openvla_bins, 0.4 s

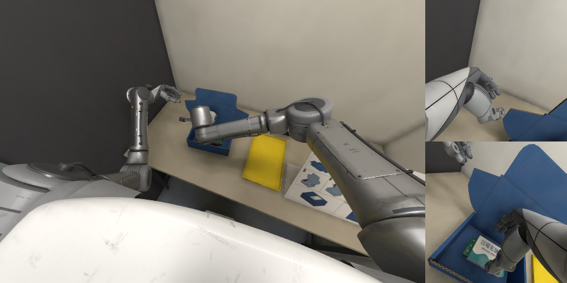R -31 -73 764, 0 54 84, 27 -81 52, 78, tips 11 4 134, 25 98 136, 7 98 135, -11 98 131. L -188 -239 775, 81 23 53, 12 83 -54, 30, tips 15 -28 134, 25 -74 135, 6 -74 135, -11 -74 131. Base. Head 16 57. Camera 1499, 0 -55 -84

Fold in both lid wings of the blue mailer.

149 130 119 135 121 139 175 129 133 128 128 125 127 128 124 128 128 123 128 128 128 128 128 128 128 74 128 128 128 128 128 128 128 128 128 128 128 128 128 128 128 128 128
